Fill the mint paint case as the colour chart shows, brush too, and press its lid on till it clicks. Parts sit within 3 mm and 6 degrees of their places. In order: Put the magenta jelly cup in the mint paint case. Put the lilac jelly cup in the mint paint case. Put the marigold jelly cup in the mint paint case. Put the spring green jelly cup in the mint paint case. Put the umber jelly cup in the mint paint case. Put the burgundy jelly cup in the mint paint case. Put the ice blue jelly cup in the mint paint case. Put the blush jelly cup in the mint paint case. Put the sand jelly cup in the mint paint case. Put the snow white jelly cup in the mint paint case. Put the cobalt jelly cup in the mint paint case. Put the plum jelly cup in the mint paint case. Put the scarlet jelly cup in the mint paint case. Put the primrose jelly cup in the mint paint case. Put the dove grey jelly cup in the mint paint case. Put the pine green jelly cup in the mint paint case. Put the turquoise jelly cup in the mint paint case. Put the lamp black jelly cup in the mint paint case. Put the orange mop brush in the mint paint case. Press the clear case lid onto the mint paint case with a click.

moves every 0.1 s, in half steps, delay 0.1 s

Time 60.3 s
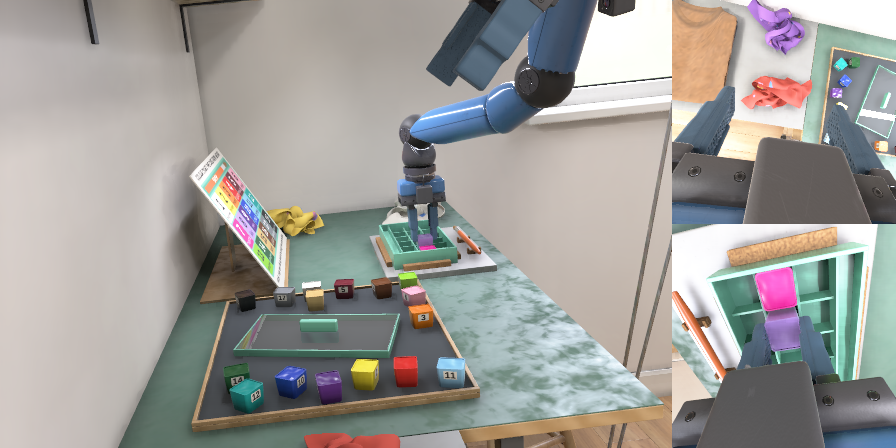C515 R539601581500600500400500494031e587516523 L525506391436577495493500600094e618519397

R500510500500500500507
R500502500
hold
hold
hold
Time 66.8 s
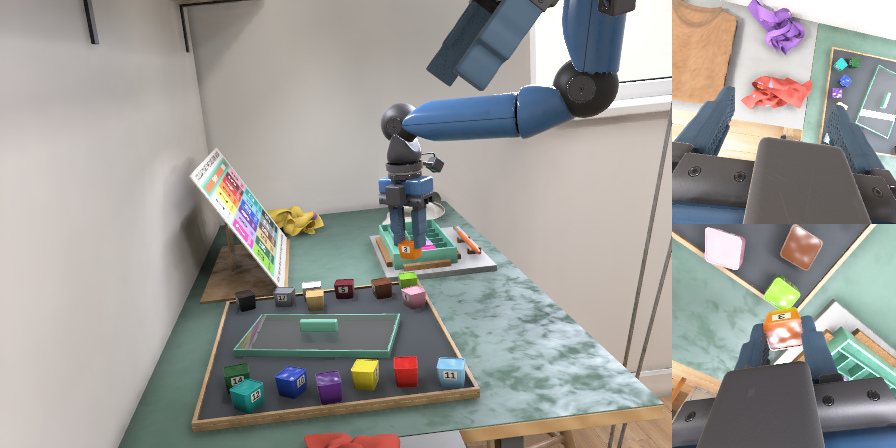C515 R528590545500600499427500569035e596520506 L525506391436577495493500600094e618519397

R504498570502538499500
R504500570500538500500
R504500570500538500500
R504498570500538500500
R503498568502536499500
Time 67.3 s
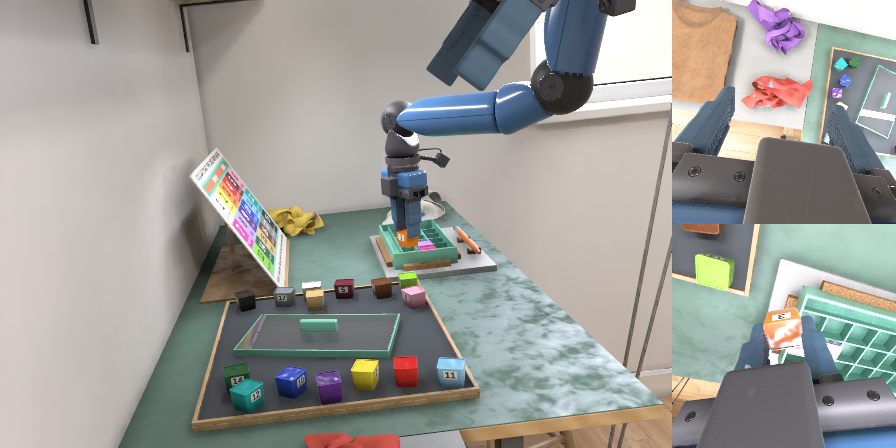C515 R529590565499600499457500590035e589518515 L525506391436577495493500600094e618519397

R502498571502536499500
R503498572500536500500
R504502574500532500500
R504506574500526500500
R503512556502516499500
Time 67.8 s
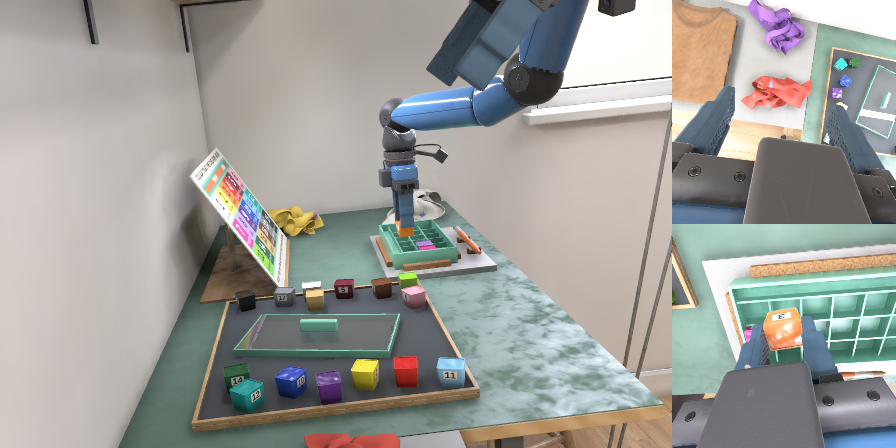C515 R529591585500600499489501599035e580513529 L525506391436577495493500600094e618519397

R502518531502506499500
R502512511
hold
hold
hold
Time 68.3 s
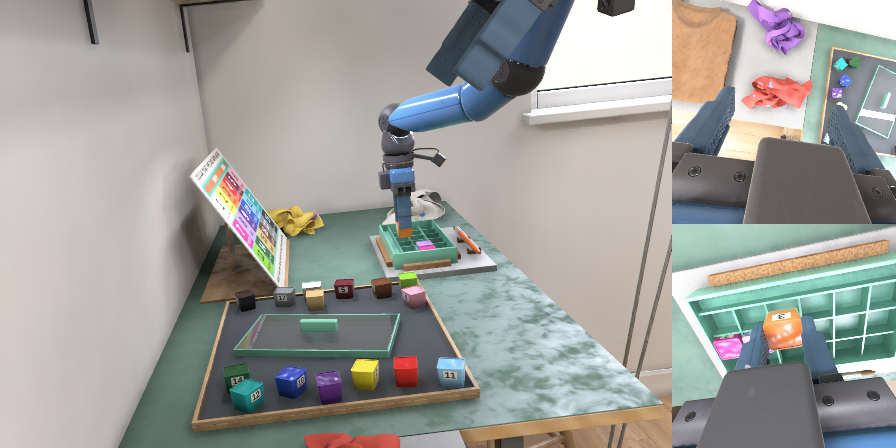C515 R530593591500600500494500600035e578511532 L525506391436577495493500600094e618519397

R500514500
R500528500
R500534500
R498534501502500499500
R500526500
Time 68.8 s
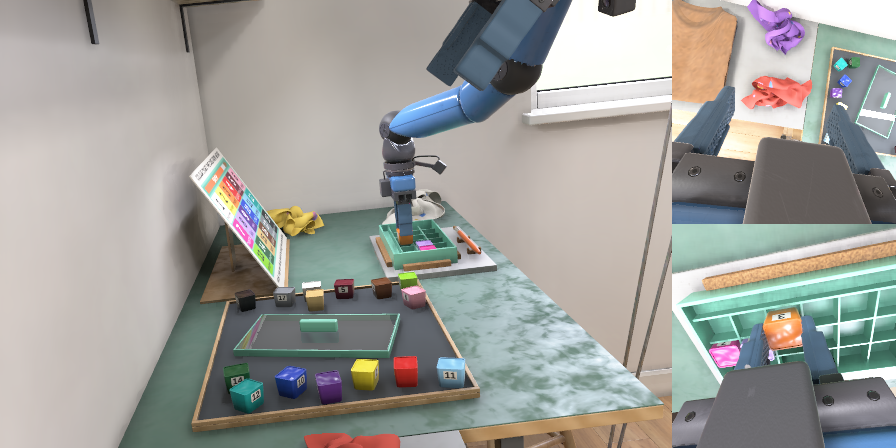C515 R530600591500600500494500600035e576509535 L525506391436577495493500600094e618519397

R502518499500500500510
R500508500500500500506
hold
hold
hold
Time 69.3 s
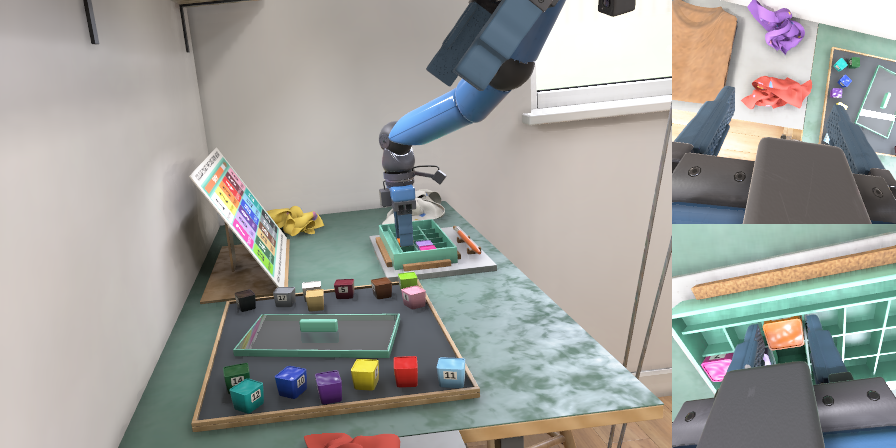C515 R530603591501600500494500600041e575509536 L525506391436577495493500600094e618519397

hold
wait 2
R502484499
R500468496
R500460484
R497458467500500500507
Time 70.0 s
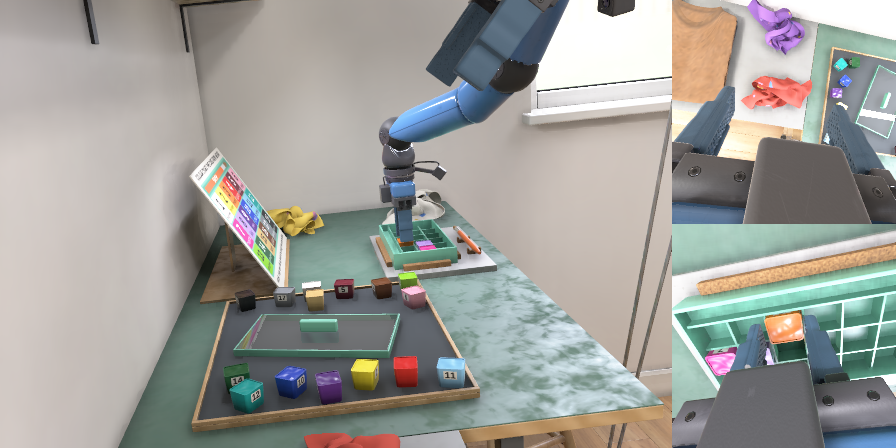C515 R529599590501600501494500600041e578511532 L525506391436577495493500600094e618519397

R496466445
R493476425
R490486411498500501500
R490494404
R491498401
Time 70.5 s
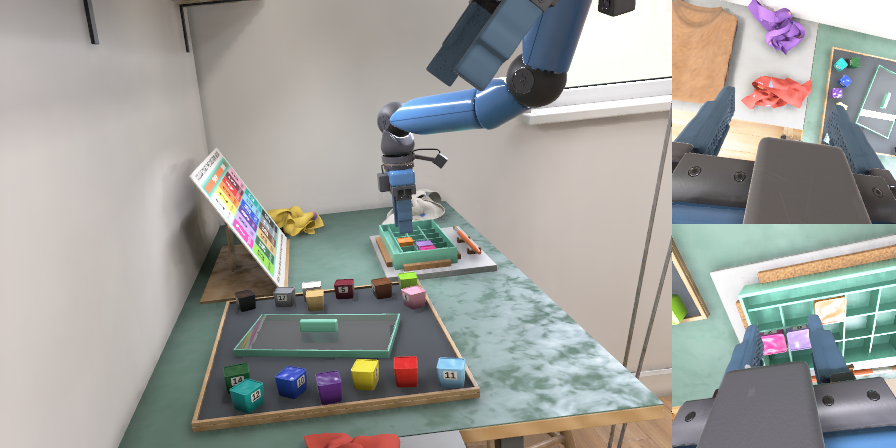C515 R528591571500600500494500600048e587517517 L525506391436577495493500600094e618519397

R490500404
R490504404
R491508406
R493516421
R492524440
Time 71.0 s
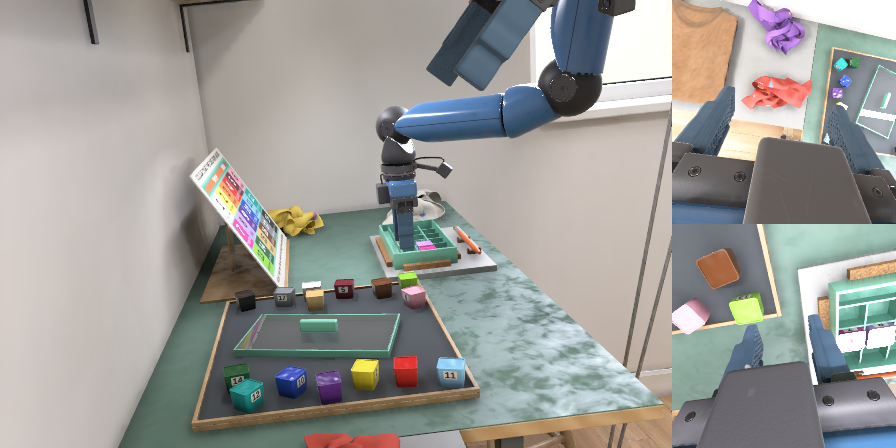C515 R525592545501600501493499600048e595520507 L525506391436577495493500600094e618519397

R495528464
R500526484
R501516495
hold
hold
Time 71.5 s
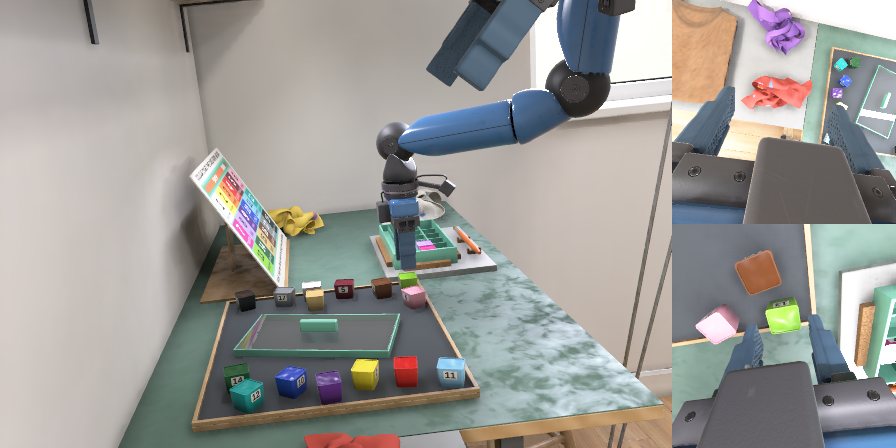C515 R525598538500600500494500600048e595520506 L525506391436577495493500600094e618519397

hold
R500508500
R502520499
R502526499
R500528500
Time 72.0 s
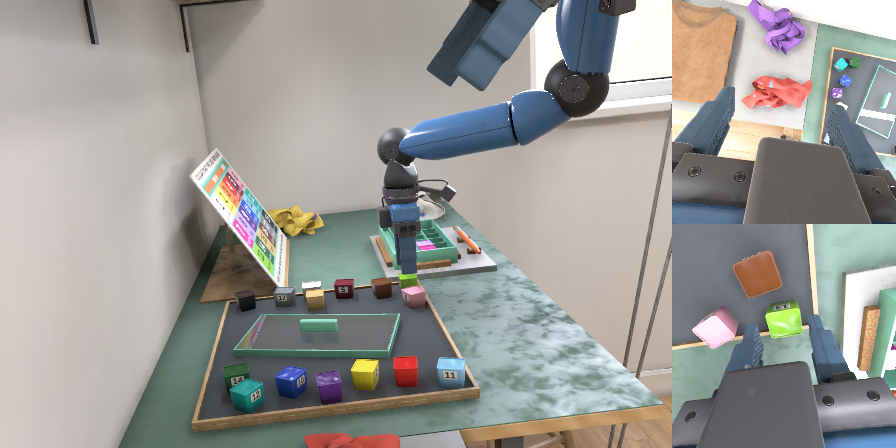C515 R525602538501600500494500600048e594520506 L525506391436577495493500600094e618519397

R498522501
R500514500
R500506500
hold
hold
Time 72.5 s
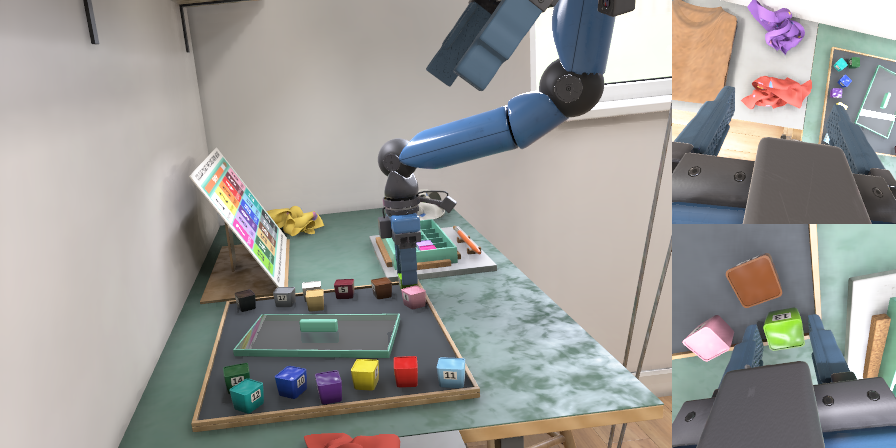C515 R525606538500600500494500600048e593519507 L525506391436577495493500600094e618519397

R503500501500500500483
hold
R500500500
hold
hold
hold
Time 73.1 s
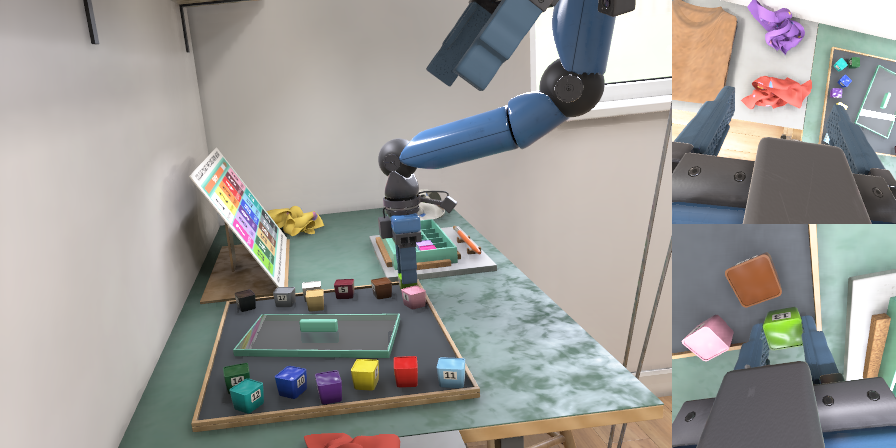C515 R525606538500600500494500600035e593519507 L525506391436577495493500600094e618519397

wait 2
R500482500500500500490
R501464502
R504452507
R510448513
R521454527
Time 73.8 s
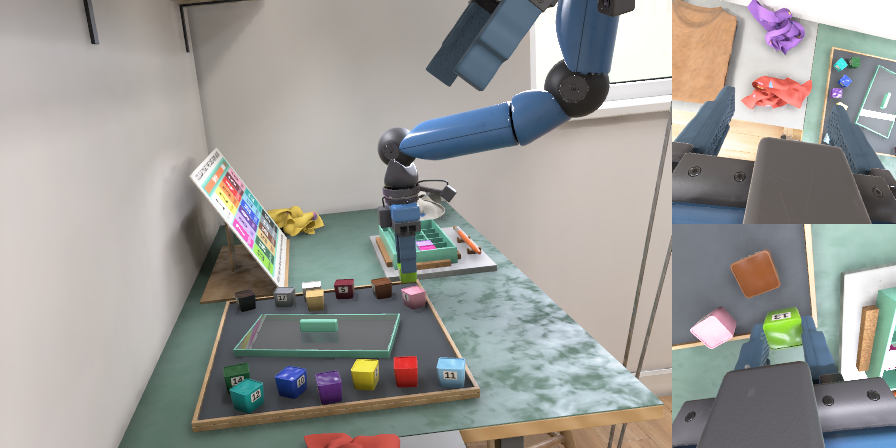C515 R525598539500600500493500600035e596520505 L525506391436577495493500600094e618519397

R532464544500500500500
R544476560
R552486574
R559494581
R560498583
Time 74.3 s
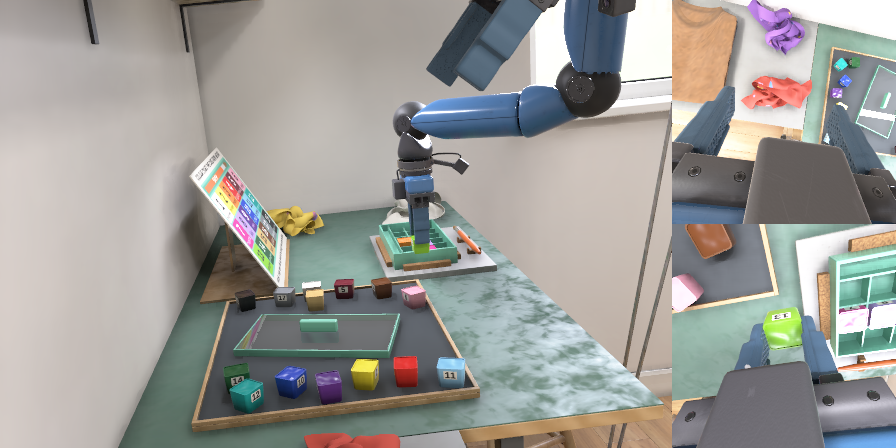C515 R537590554500600499493501600035e599520506 L525506391436577495493500600094e618519397

R556502576
R548506567
R531514545
R514520524
R505514509
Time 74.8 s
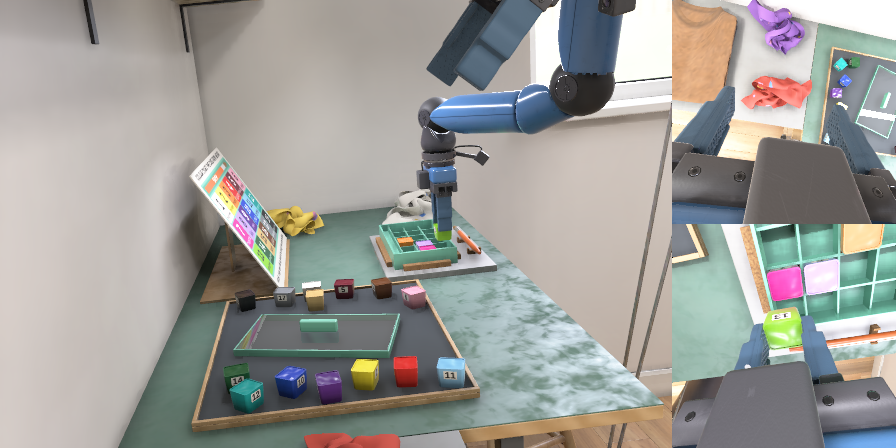C515 R549592571500600499493501600035e597520510 L525506391436577495493500600094e618519397

hold
hold
R502510499
R503520501
R499526503500502500500
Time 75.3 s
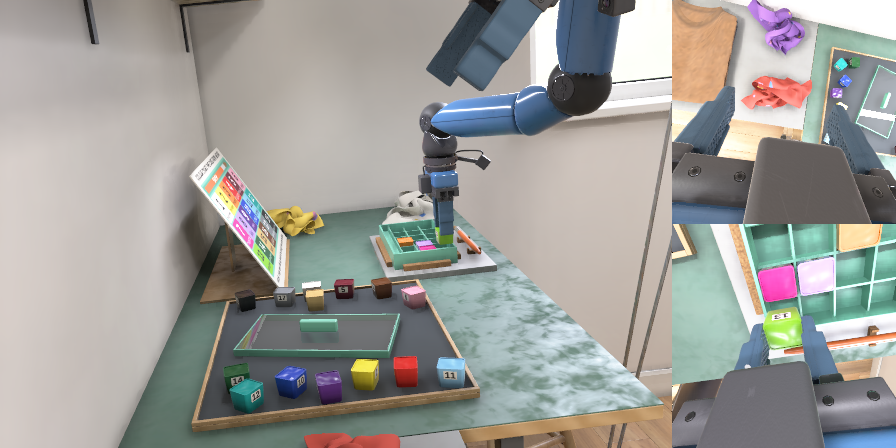C515 R549595572500600500493500600035e597519510 L525506391436577495493500600094e618519397

R498526501
R500520500
R502514499502500499510
R500506500502500499506
hold
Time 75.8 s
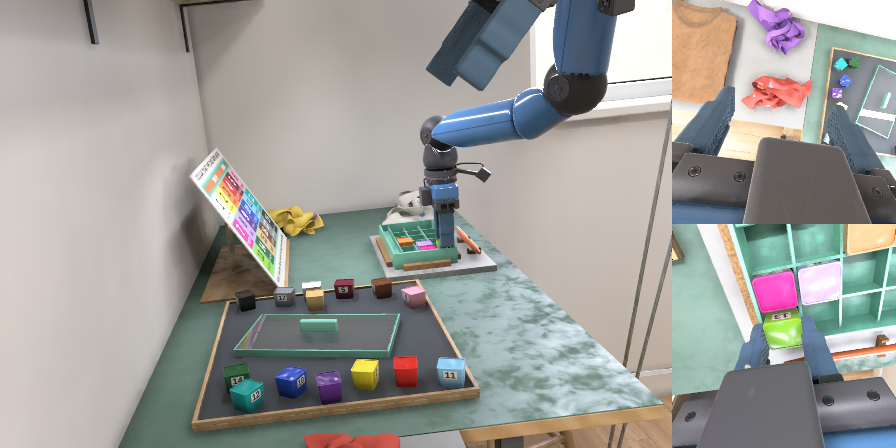C515 R549601572501600500494500600037e596519511 L525506391436577495493500600094e618519397

R502500499
hold
hold
hold
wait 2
R499482498
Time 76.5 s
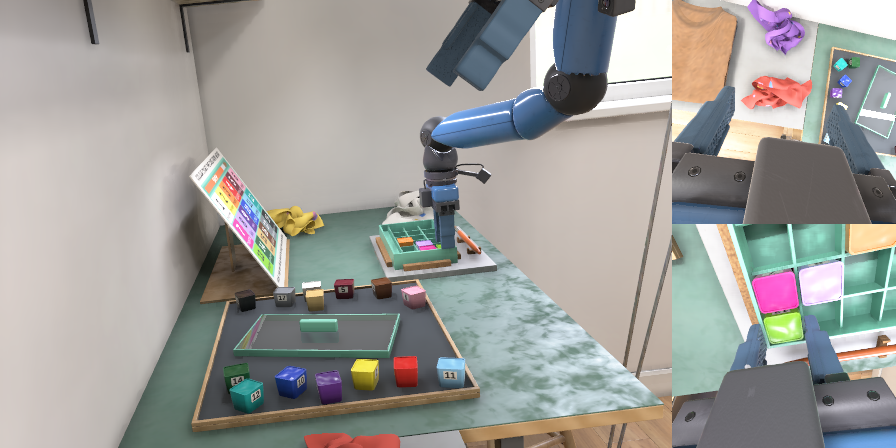C515 R549601572501600501494500600041e596519511 L525506391436577495493500600094e618519397

R495464496
R480458482498498501500
R462464462498494501507
R443476443500492500500
R430488427500492500500
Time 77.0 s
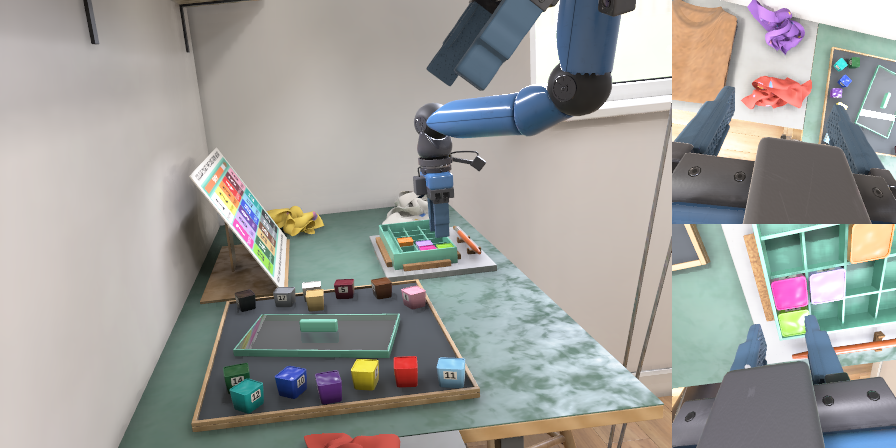C515 R543592566500600500491500600041e597520508 L525506391436577495493500600094e618519397

R422496423500490500500
R421500421498490501500
R421500421498490501500
R423502424498490501500
R432514431498490501500
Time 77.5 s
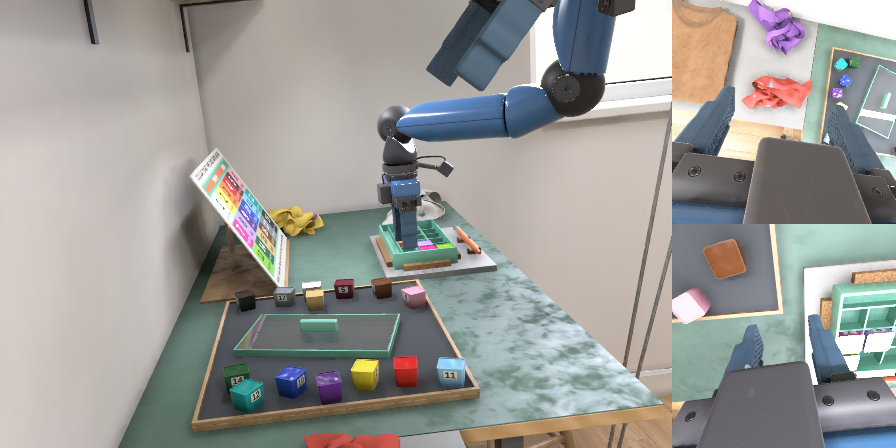C515 R522591544501600501482499598048e591519508 L525506391436577495493500600094e618519397

R443524443499492503500
R465528465
R482528485
R494518497
hold
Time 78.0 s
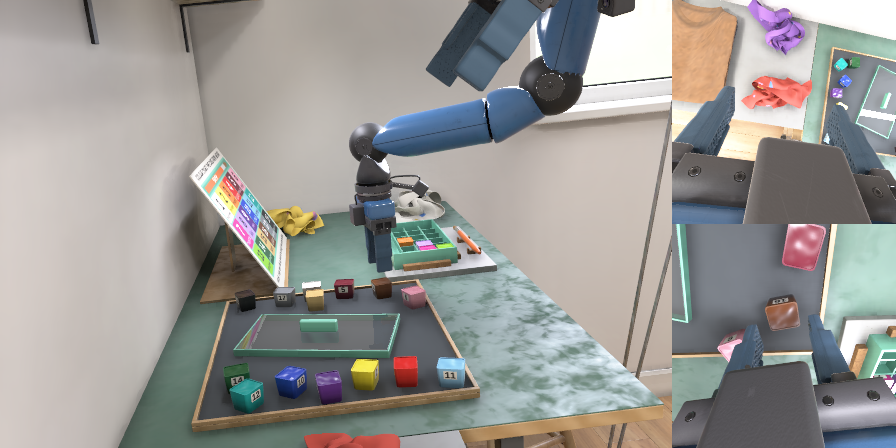C515 R512598534500600500478500597048e584518508 L525507391436577495493500600094e618519397

hold
hold
R502508499
R502518499
R502526499
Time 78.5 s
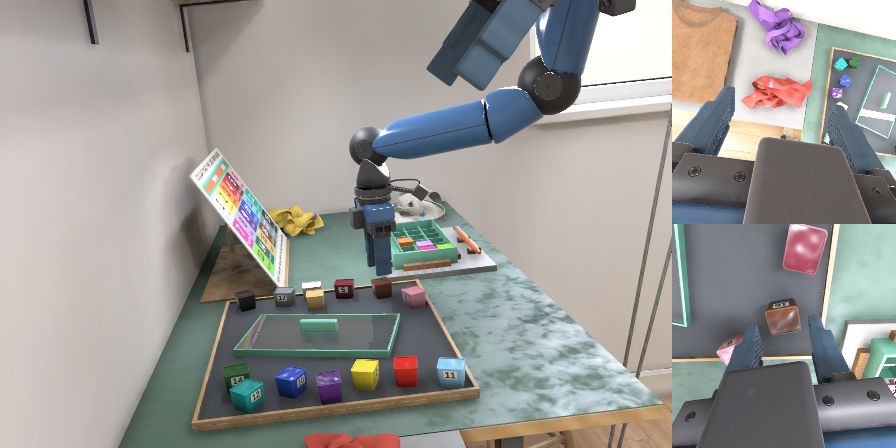C515 R512600534500600500478500597048e584518509 L525506391436577495493500600094e618519397

R501528502
R501524502
R500516500
hold
hold
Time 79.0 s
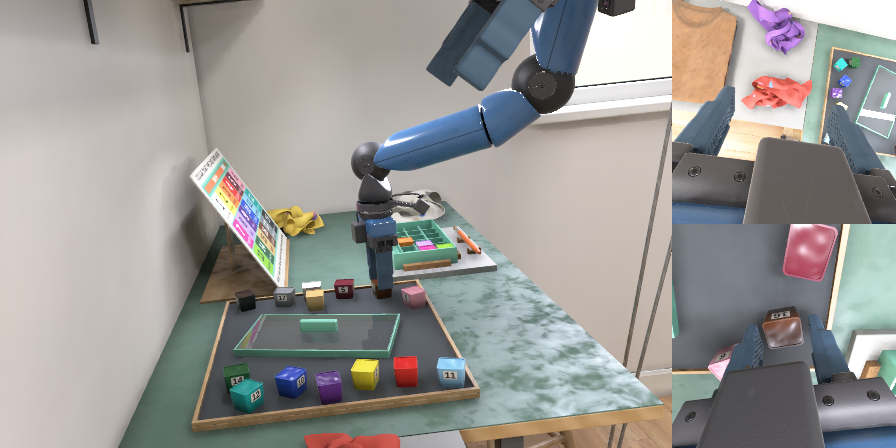C515 R512606534500600500478500597048e582517509 L525506391436577495493500600094e618519397

R502500499500500500483
R502500499
hold
hold
hold
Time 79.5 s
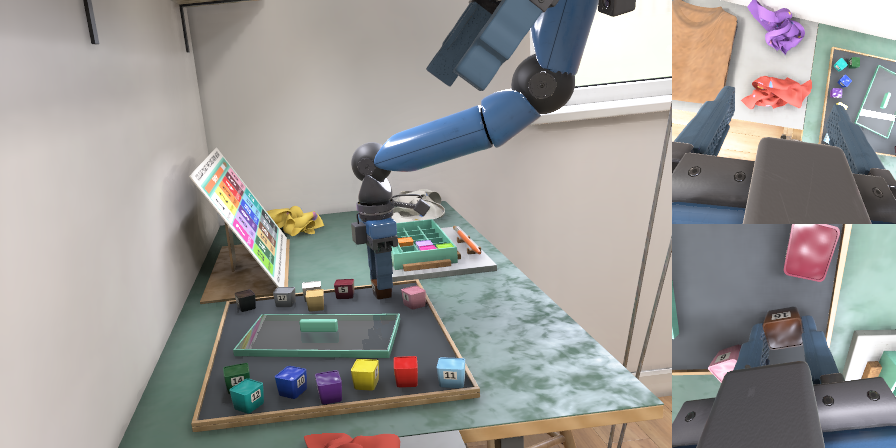C515 R512606534500600500478500597035e582517509 L525506391436577495493500600094e618519397

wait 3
R500480500500500500490
R502460503
R508446514
R517442529500502500500
R529452557500504500500
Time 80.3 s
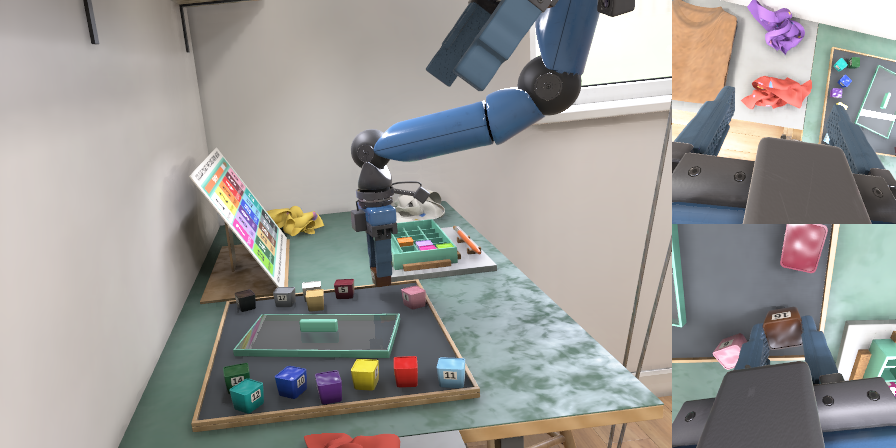C515 R513596536499600500478500597035e587518508 L525506391436577495493500600094e618519397

R543468581499506498500
R550484594499508498500
R550494598502508499500
R551498600502506499500
R551500600502506499500
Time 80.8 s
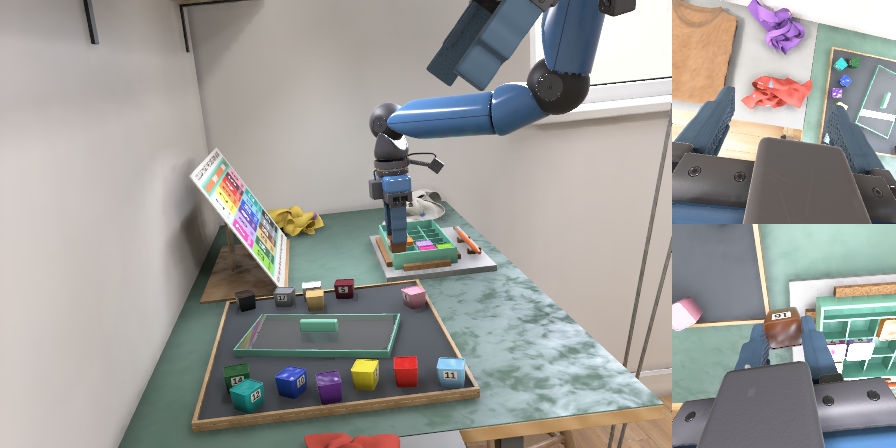C515 R525590559500600499484500599035e589518513 L525506391436577495493500600094e618519397

R551500600502508499500
R552500601502508499500
R552500601502508499500
R553500599502508499500
R548502590500506500500
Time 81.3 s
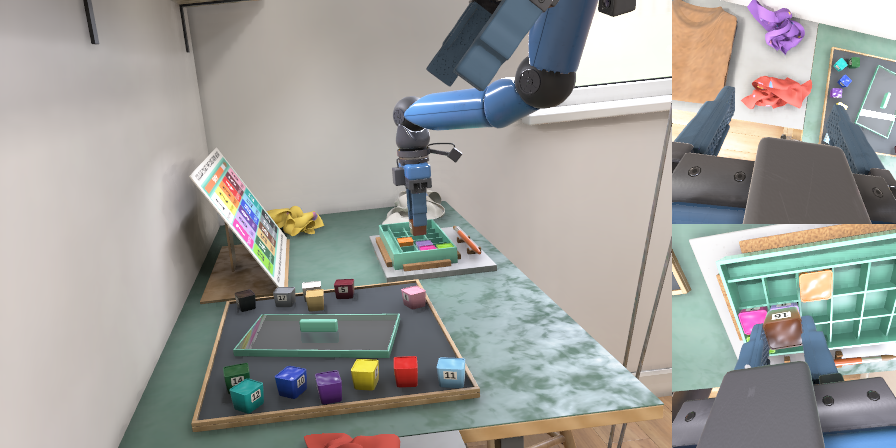C515 R539590587500600500491500600035e586515526 L525506391436577495493500600094e618519397

R541506578500504500500
R529512553502502499500
R514518529
R506512510
R501502502
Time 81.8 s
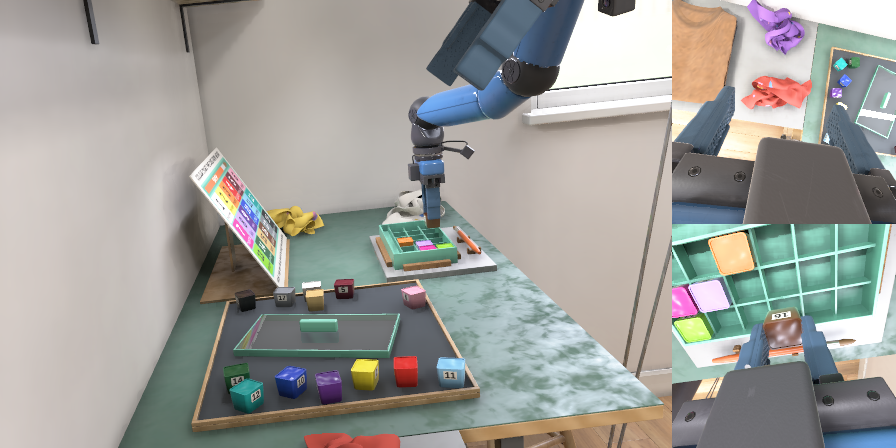C515 R547594602500600500494500600035e585512535 L525506391436577495493500600094e618519397

R500500500
hold
R500502500
R500512500
R500524500
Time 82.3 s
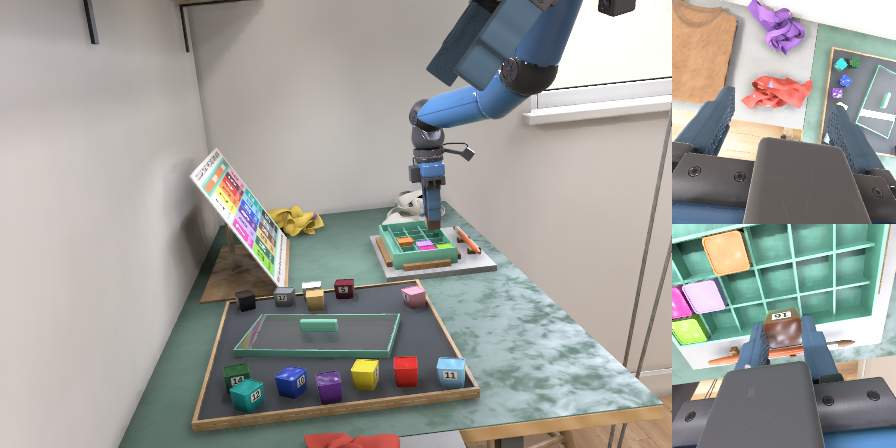C515 R547594602500600500494500600035e585511536 L525506391436577495493500600094e618519397

R501532497
R501534497
R500526500
R500518500500500500510
R500510500500500500506
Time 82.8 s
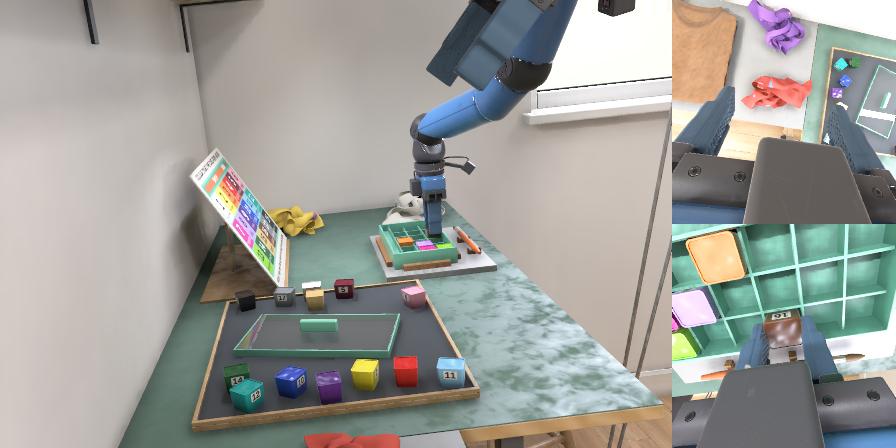C515 R547602602500600500494500600035e583509539 L525506391436577495493500600094e618519397

hold
hold
hold
hold
hold
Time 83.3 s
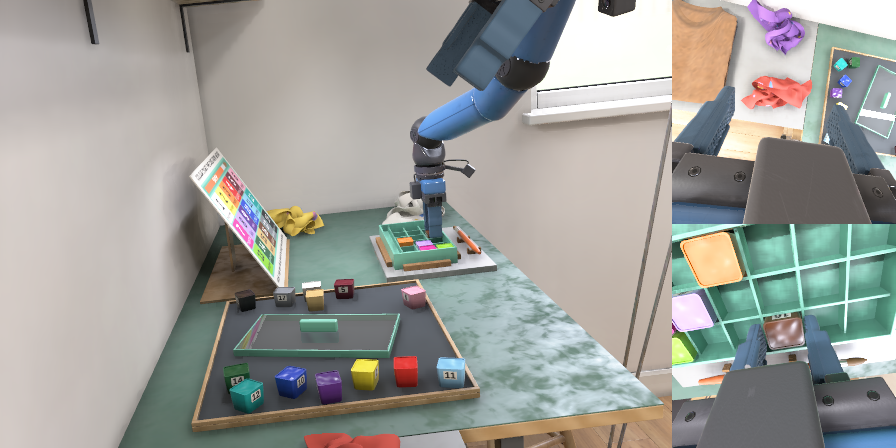C515 R547603602500600500494500600041e583509539 L525506391436577495493500600094e618519397

hold
R500482500
R499460498
R497432495500502500500
R493412488500504500503
R484406477500504500500
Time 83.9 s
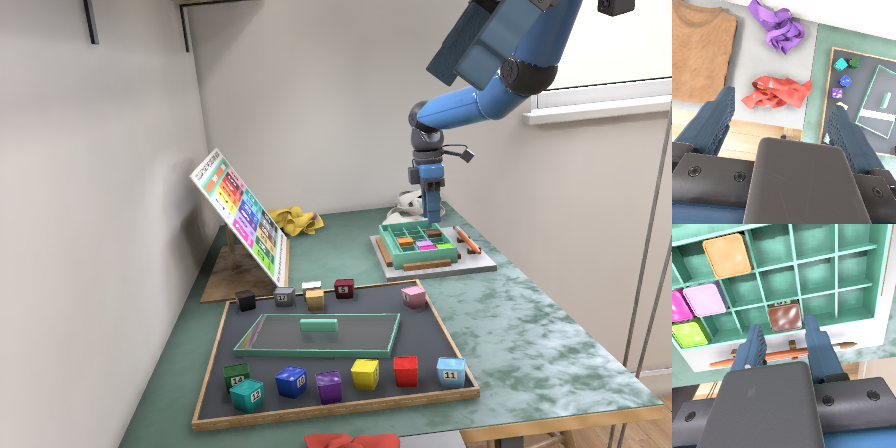C515 R546589601500600500495500600041e586513533 L525506391436577495493500600094e618519397

R475412468499506498500
R465424460499508498500
R457434451500506500500
R449446440498506501500
R443456429497508499500
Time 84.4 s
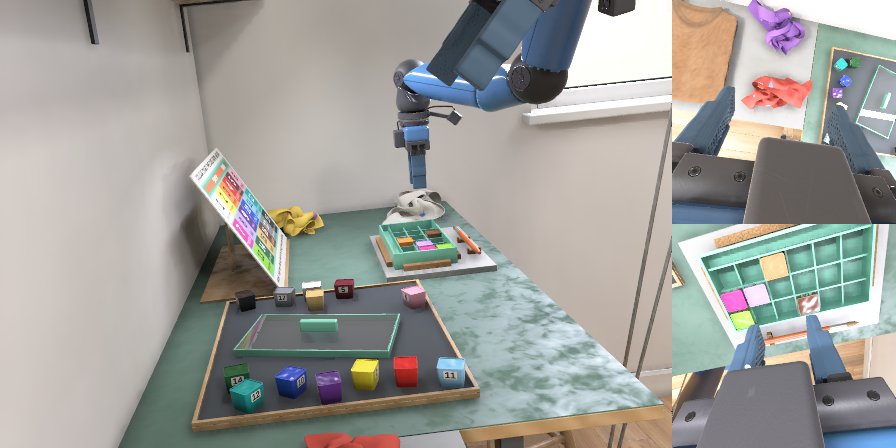C515 R536569589500600501501499600044e585515525 L525506391436577495493500600094e618519397

R436470422497508499500
R432480419498508501500
R431490418500508500500
R430496416500508500500
R431498418498508501500
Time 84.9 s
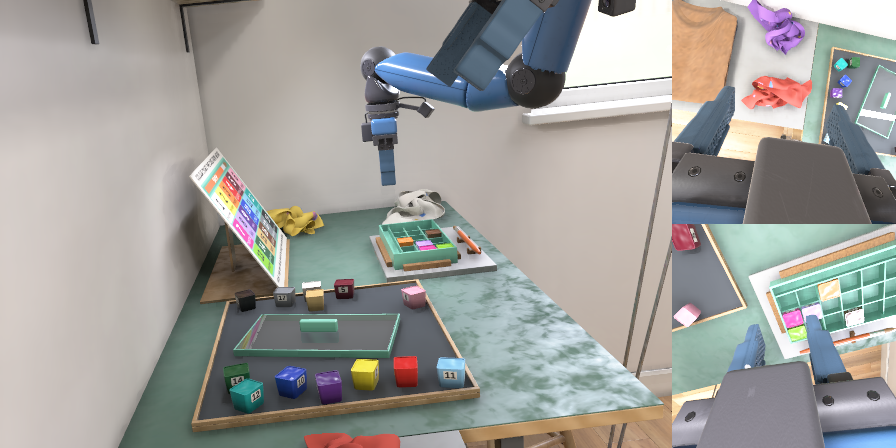C515 R518564566500600501509499600044e581516518 L525506391436577495493500600094e618519397

R430498420498506501500
R429500419498506501500
R432500419498508501500
R438500425
R446504435498504501500
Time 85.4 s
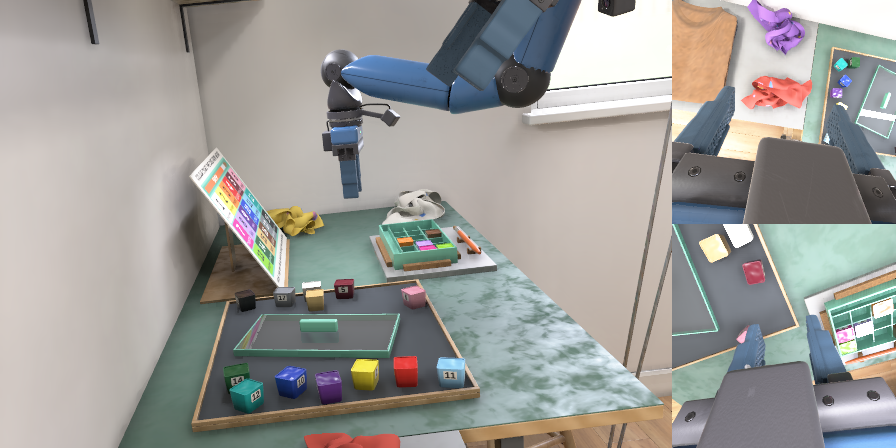C515 R499564544500600500515500599044e573514514 L525506391436577495493500600094e618519397

R463512457
R482518478
R492512491
hold
hold
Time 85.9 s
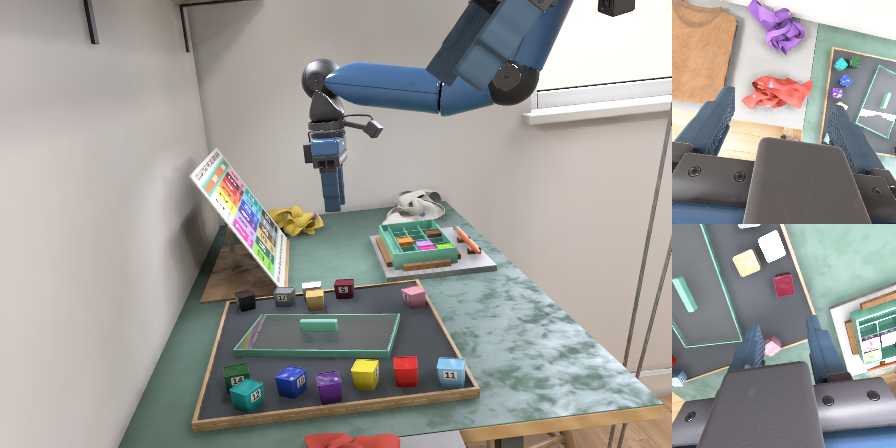C515 R494567537500600500516500599044e570513513 L525506391436577495493500600094e618519397

hold
hold
R500506500e502508499 L500508500e502508499
R500520500e500522500 L500520500e502522499
R501534502e500536500 L500532500e500534500
R501544502e502540499 L500544500e504540500
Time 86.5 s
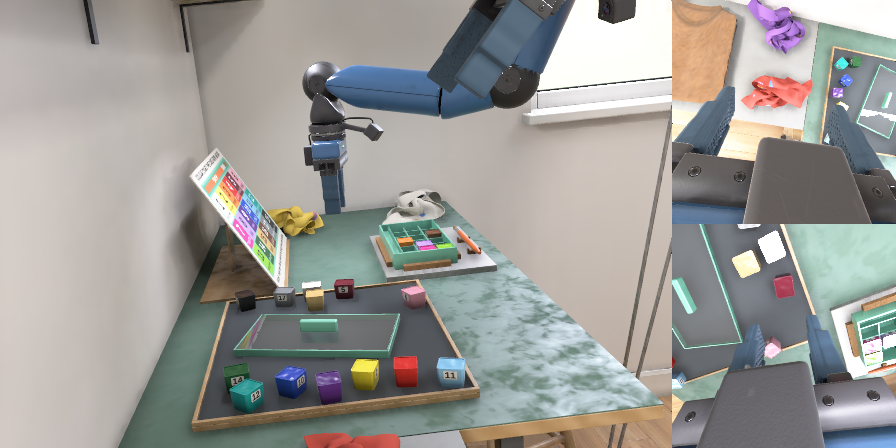C515 R494570537500600500516500599044e570517513 L525510391436577495493500600094e618523397

R500550500e502540499 L500550500e512542500
R500546500e500540500 L500546500e507540500
R500538500e500540500 L500538500e500540500
R500536500e500540500 L500536500e500540500
R500538500e500540500 L500538500e500540500
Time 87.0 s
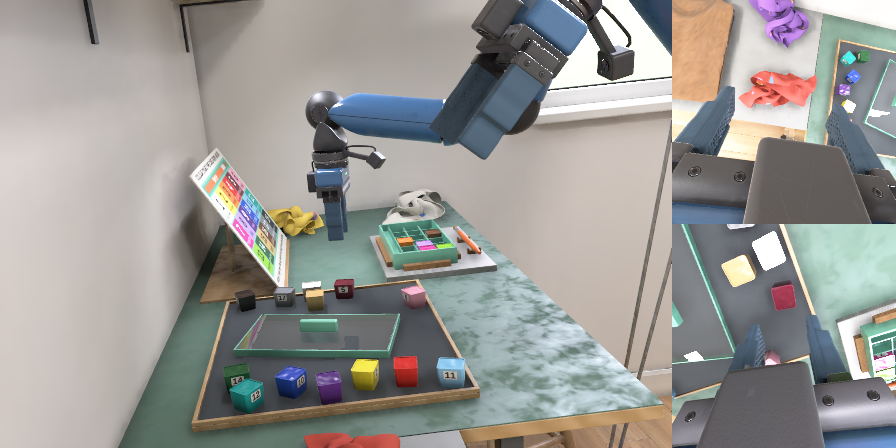C515 R494583537500600500516500599044e570528513 L525522391436577495493500600094e619534397

R500540500e500540500 L500540500e502540499
R500540500e500540500 L502540499e502540499
R500536500e500540500 L502536499e500540500
R500538500e502540499 L500538500e500540500
R500534500e500540500 L500534500e497540499
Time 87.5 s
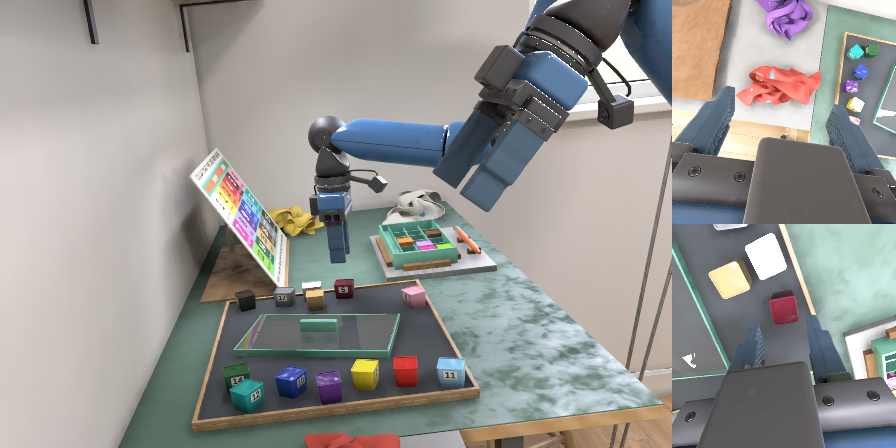C515 R494594537500600500516500599044e570539513 L525533390436577495493500600094e619546397

R502524499e500538500 L501524502e490536499
Re500522500 Le490520499
L500500500
hold
hold
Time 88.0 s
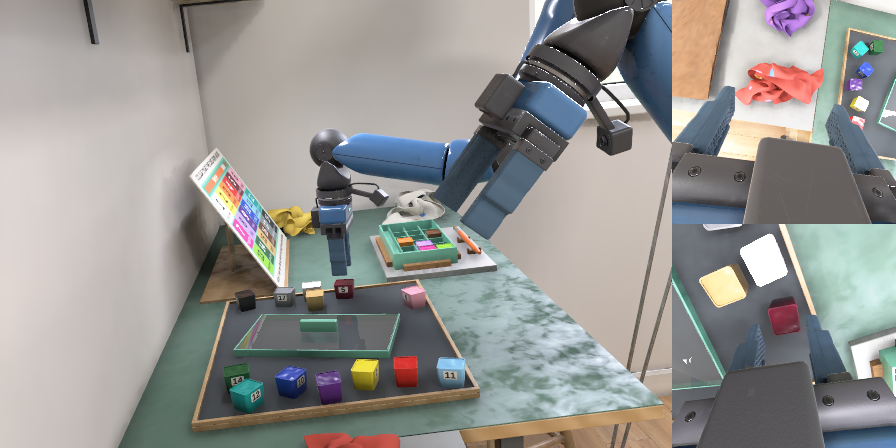C515 R494598537500600500516500599044e570544513 L524537391436577495493500600094e617550397

hold
R501510502
R501520502
R503528501
R502530499
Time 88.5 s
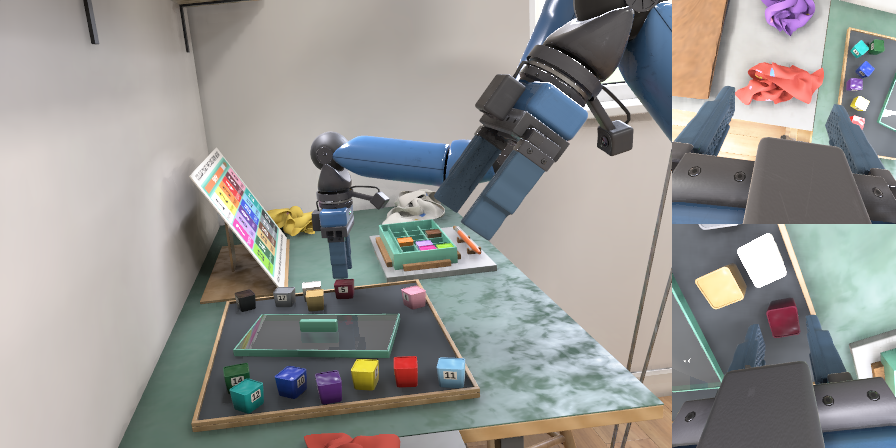C515 R494601538500600500516500599044e570544513 L525538391436577495493500600094e618550397

R500524500
R500514500
R500506500
hold
hold
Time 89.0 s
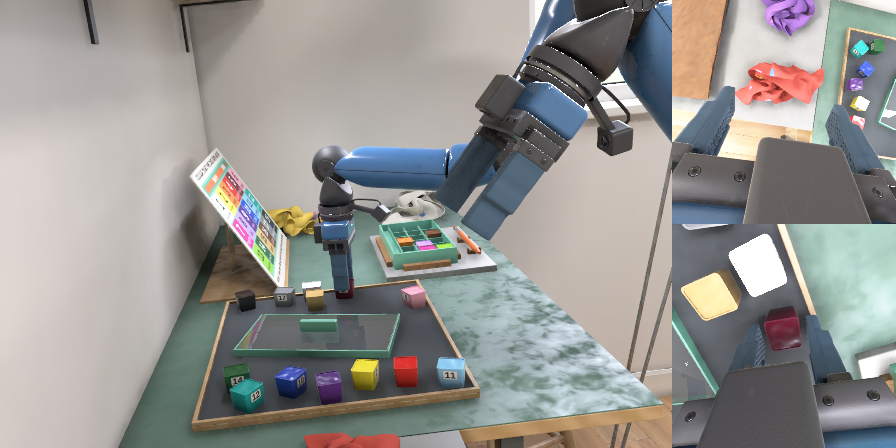C515 R494606537500600500516500599044e570544513 L525538391436577495493500600094e618550397

R500500500502500499483
hold
hold
hold
hold
